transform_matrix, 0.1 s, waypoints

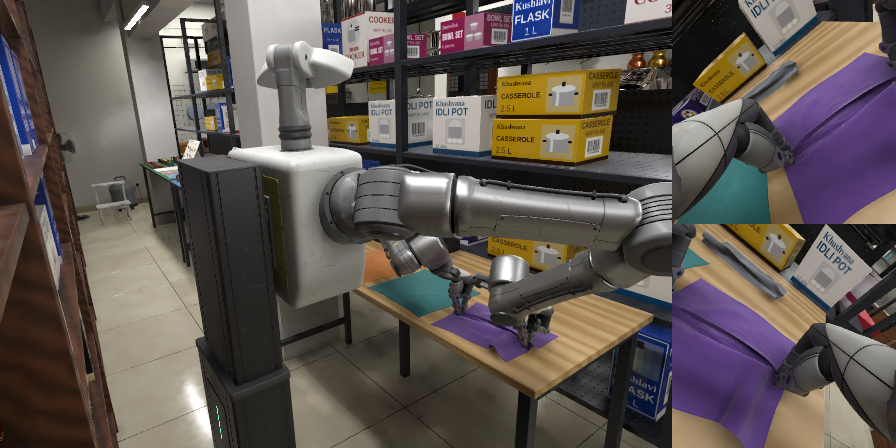R 505 -238 17, 1 1 -100, 100 0 1, 0, tips 18 45 134, 18 61 136, 7 47 70, -11 45 62. L 506 -34 17, 0 0 -100, -100 0 0, 0, tips 17 -41 135, 18 -57 136, 7 -48 71, -11 -45 62. Base. Camera -339 -766 597, 51 82 -28, 84 -54 -6
right matrix: -0.004 1.000 0.008 0.505 1.000 0.004 0.006 -0.238 0.006 0.008 -1.000 0.017; gripper: 0.000; thumb: 0.018 0.045 0.134; index: 0.018 0.061 0.136; middle: 0.007 0.047 0.070; ring: -0.011 0.045 0.062
left matrix: 0.002 -1.000 0.000 0.506 -1.000 -0.002 0.001 -0.034 -0.001 0.000 -1.000 0.017; gripper: 0.000; thumb: 0.017 -0.041 0.135; index: 0.018 -0.057 0.136; middle: 0.007 -0.048 0.071; ring: -0.011 -0.045 0.062
base: 0.000 0.000 0.000

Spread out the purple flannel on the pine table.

right matrix: -0.004 1.000 0.018 0.506 1.000 0.004 0.004 -0.239 0.004 0.018 -1.000 0.015; thumb: 0.019 0.059 0.129; index: 0.020 0.047 0.131; middle: 0.007 0.048 0.068; ring: -0.011 0.047 0.060
left matrix: 0.003 -1.000 0.002 0.506 -1.000 -0.003 -0.003 -0.034 0.003 -0.002 -1.000 0.014; thumb: 0.019 -0.061 0.129; index: 0.021 -0.039 0.130; middle: 0.007 -0.049 0.068; ring: -0.011 -0.045 0.061
